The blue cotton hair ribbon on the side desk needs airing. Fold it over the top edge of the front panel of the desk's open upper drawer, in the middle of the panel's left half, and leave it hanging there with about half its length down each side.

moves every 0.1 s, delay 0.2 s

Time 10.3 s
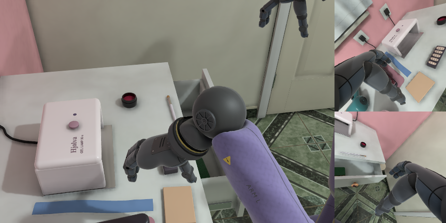C540 R573604455501600500420501560083t517489604i526592607m507592607e622553510 L497624357509599506598492483082t517511604i526408607m507408607e561620304

L485509511498491503500e488501511
L487507510497492503500e488500510
L490505508497493503500
L492504506498494503500
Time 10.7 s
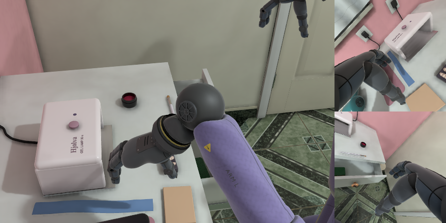C540 R573604455501600499420501560083t517489604i526592607m507592607e622553510 L490629362505600503600495499082t517511604i526408607m507408607e555621309

L494502505499496503500
L497501503499498502500
L499499502
hold
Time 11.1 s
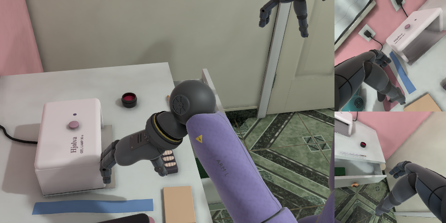C540 R573604455501600499420501560083t517489604i526592607m507592607e622553510 L486632365501600500600499507082t517511604i526408607m507408607e552621312

hold
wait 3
L503497500
hold
hold
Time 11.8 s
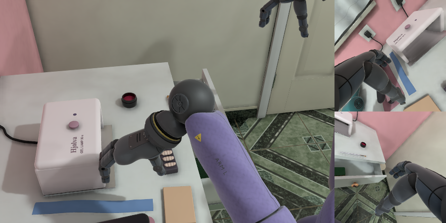C540 R573604455501600499420501560083t517489604i526592607m507592607e622553510 L485632365500600500600500507082t517511604i526408607m507408607e552621312

hold
L501503499t500489501i500512500m500512500
L501508499
L501511500t500487501i500511500m500511500
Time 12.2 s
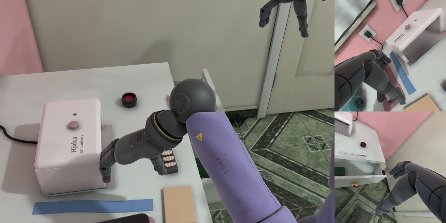C540 R573604455501600499420501560083t517489604i526592607m507592607e622553510 L486632365500600500600500507082t517511604i526408607m507408607e552621312

L501511501t500488500i500511500m500511500
L501511500t500488500i500512500m500512500
L501510500t500498500i500501500m500500499
L501510500t500489499i500506499m500503499
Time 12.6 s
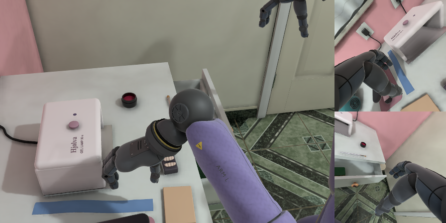C540 R573604455501600499420501560083t517489604i526592607m507592607e622553510 L485637365500600500600500507055t517495606i526424607m507424607e553623312

L501511500t500497500i500504500m500504500
L501511500t500489499i500510499m500506500
L501510500t500501500i500503500
L501510500t501490499i500507499m500503500
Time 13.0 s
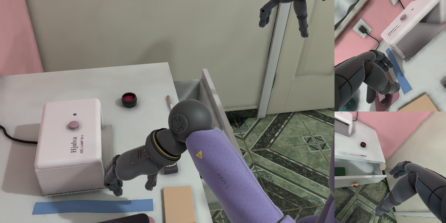C540 R573604455501600499420501560083t517489604i526592607m507592607e622553510 L485642365500600500600500507041t517487605i526430606m507430606e555625312

L501511500t500504500i500499500m500499500
L501511500i500499500m500499500
L501510500
L501510500
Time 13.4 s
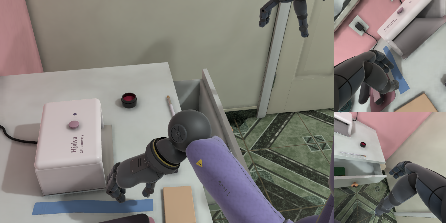C540 R573604455501600499420501560083t517489604i526592607m507592607e622553510 L485648365500600500600500507034t517483605i526433606m507433606e557627312

L501510500
L501510499
L501509500500501500500
L501505500
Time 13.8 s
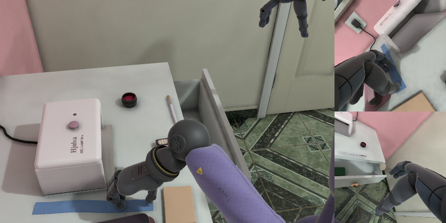C540 R573604455501600499420501560083t517489604i526592607m507592607e622553510 L485653365500600500600500507040t517488605i526432606m507432606e559628313

hold
L502501500
hold
Lt500495500i500505500m500505500
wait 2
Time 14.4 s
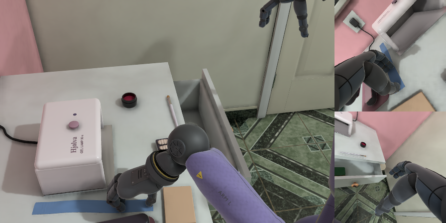C540 R573604455501600499420501560083t517489604i526592607m507592607e622553510 L485654365500600500600500506040t517488605i526432606m507432606e560629312

Lt500495500i500504500m500504500
Li500504500m500504500
Li500504500m500504500
Lt500501500i500504500m500504500
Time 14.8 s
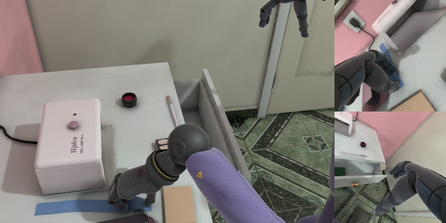C540 R573604455501600499420501560083t517489604i526592607m507592607e622553510 L485654365500600500600500506031t517484605i526438606m507438606e560629312

Li500504500m500504500
Li500504500m500504500
Li500504500m500504500
Li500504500m500504500
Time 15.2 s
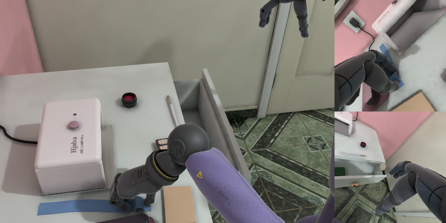C540 R573604455501600499420501560083t517489604i526592607m507592607e622553510 L485654365500600500600500506026t517484605i526443606m507443606e560629313

Li500504500m500504500
Li500504500m500504500
Li500504501m500504501
Li500504501m500504501
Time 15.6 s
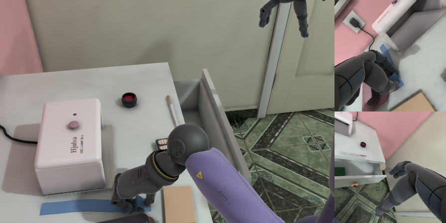C540 R573604455501600499420501560083t517489604i526592607m507592607e622553510 L485654365500600500600500506021t517484605i526447606m507447606e560629312

Li500504500m500504500
L502502500500500500500i500505500m500505500
Li500505500m500505500
Li500504500m500504500
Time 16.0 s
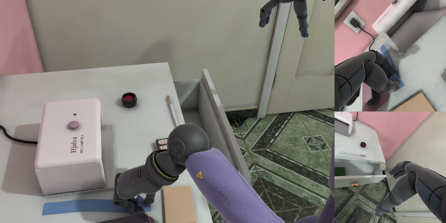C540 R573604455501600499420501560083t517489604i526592607m507592607e622553510 L485654365500600500600500506016t517485605i526452606m507452606e560629312

Li500504500m500504500
Lt501490499i500503498m500501499
Lt502476495i500511494m500505497
Lt504464488i500518488m500509495
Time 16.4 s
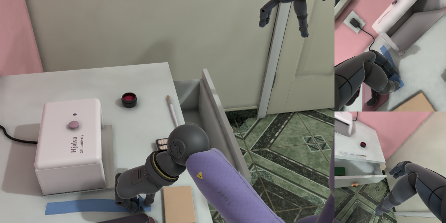C540 R573604455501600499420501560083t517489604i526592607m507592607e622553510 L485654365500600500600500506011t516484605i526458606m507458606e560629312

Lt504466485i500520486m500511494
Li500519487m500510495
Lt504470486i500520487
L502499500t504470485i500521486m500511494
L502492500t504469485
